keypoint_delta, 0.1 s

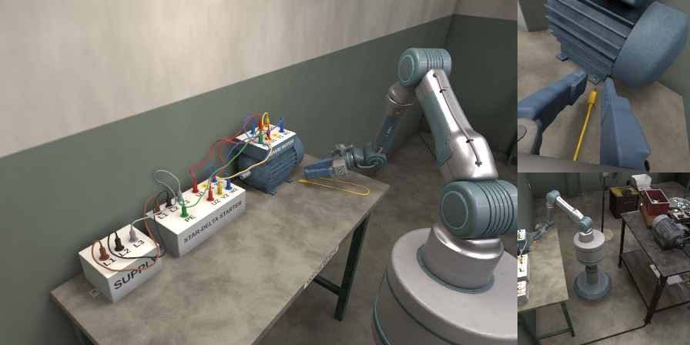R 215 675 1158, -90 39 20, 21 -2 98, 27. Base. Camera 731, 2 52 86, 100 -4 0

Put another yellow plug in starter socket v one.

R499509502500501499500501499 B500500500
